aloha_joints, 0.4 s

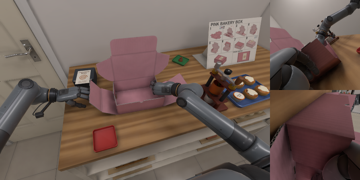R joints -9 49 -9 122 57 -29 -82, 572 -280 908, 86 -13 -49, 16 99 1, 0, tips 9 39 122, 24 52 124, 6 52 125, -13 52 122. L joints 30 41 -23 88 114 -72 -71, 556 97 915, -1 -54 -84, 1 84 -54, 39, tips 17 -19 124, 26 -75 124, 6 -75 125, -15 -75 121. Torso joints 665. Base. Head -17 47. Camera 125 -22 1420, 65 -19 -73, -29 -96 0
[0.524, 0.719, -0.398, 1.531, 1.986, -1.256, -1.243, 0.41, 0.017, -0.019, 0.124, 0.026, -0.075, 0.124, 0.006, -0.075, 0.125, -0.015, -0.075, 0.121, -0.164, 0.856, -0.160, 2.121, 0.989, -0.512, -1.440, 0.00, 0.009, 0.039, 0.122, 0.024, 0.052, 0.124, 0.006, 0.052, 0.125, -0.013, 0.052, 0.122, 0.665, 0.000, 0.000, 0.000, -0.290, 0.824]

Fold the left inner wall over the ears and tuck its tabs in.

[0.528, 0.632, -0.399, 1.551, 2.035, -1.183, -1.239, 0.44, 0.017, -0.018, 0.124, 0.026, -0.076, 0.124, 0.006, -0.078, 0.125, -0.015, -0.075, 0.121, -0.170, 0.854, -0.171, 2.100, 1.007, -0.488, -1.468, 0.00, 0.020, 0.066, 0.110, 0.023, 0.040, 0.118, 0.006, 0.042, 0.120, -0.013, 0.047, 0.119, 0.665, 0.000, 0.000, 0.000, -0.289, 0.824]
